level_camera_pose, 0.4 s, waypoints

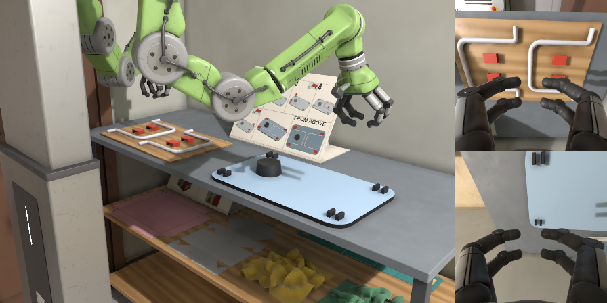R 340 292 1065, 32 94 10, -67 15 73, 29, tips 18 -22 130, 18 22 131, -18 22 131, -18 -22 131. L -274 356 1673, 0 100 0, -69 0 72, 29, tips 18 23 131, 18 -23 130, -18 -23 130, -18 23 130. Base. Camera 518, 0 32 95, 100 0 0
R585573516532594510433515573029t500500500i500500500m500500500r500500500 L431589668500600500431500572029t500500500i500500500m500500500r500500500 B500500500

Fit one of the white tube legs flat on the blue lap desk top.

R585597516532594510433515573029 L431613668
